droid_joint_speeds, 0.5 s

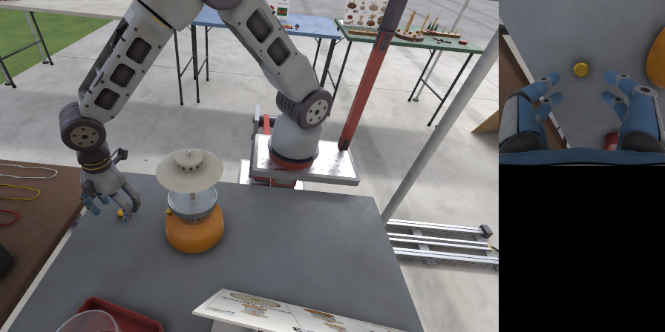R joints 57 37 101 0 42 -136, 615 -473 54, 0 1 -100, 19 98 0, 65, tips 18 -40 146, 18 40 146, -18 40 146, -18 -40 146. Torso joints 346. Base. Camera 1047 -144 623, -75 0 -66, -6 99 8

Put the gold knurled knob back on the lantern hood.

[0.00, 0.09, 0.02, 0.00, -0.11, -0.01, 0.69, 0.000, 0.029, 0.000, 0.000, -0.028, 0.001, 0.000, -0.027, 0.000, 0.000, 0.029, 0.000, 0.000, 0.000, 0.000, 0.000]
